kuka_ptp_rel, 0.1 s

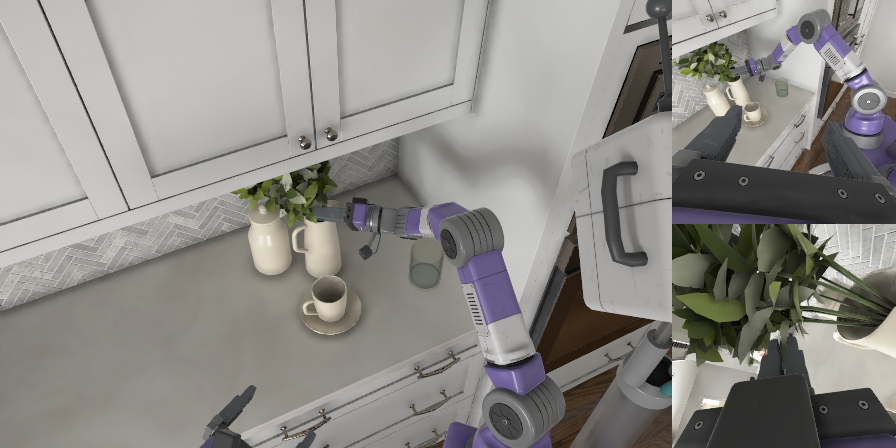R joints 30 31 -24 92 -66 -63 98, 565 -518 296, 99 10 -7, -1 -52 -86, 9. L joints 9 8 11 84 47 95 71, 378 85 537, -13 -92 -36, -94 23 -25, 94. Torso joints 334. Camera 151 367 1304, 26 -63 -73, -94 -35 -4

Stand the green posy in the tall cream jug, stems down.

R: PTP_REL {A1 0.31, A2 0.21, A3 0.25, A4 0.48, A5 0.98, A6 -0.73, A7 -0.98}
R: GRIP(0.0)
